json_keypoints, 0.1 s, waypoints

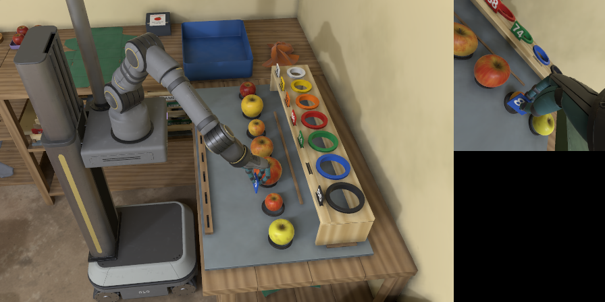R 448 -325 129, 2 0 -100, 100 0 2, 1, tips 12 32 105, 18 44 106, 3 46 105. Base. Camera 279 -1105 1028, 7 71 -70, 99 -10 0
{"arm": {"points": [445.9, -325.0, 249.0, 437.6, -324.7, 128.9, 458.4, -324.7, 129.2], "thumb": [12.4, 31.5, 104.5], "index": [17.7, 44.0, 105.9], "middle": [3.4, 45.7, 105.2]}, "base": [0.0, 0.0, 0.000]}

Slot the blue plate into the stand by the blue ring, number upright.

{"arm": {"points": [516.9, -322.3, 281.7, 507.4, -321.1, 161.6, 527.4, -321.1, 161.7], "thumb": [13.8, 42.6, 100.8], "index": [16.9, 35.3, 102.7], "middle": [3.6, 41.7, 103.1]}, "base": [0.0, -0.2, 0.000]}
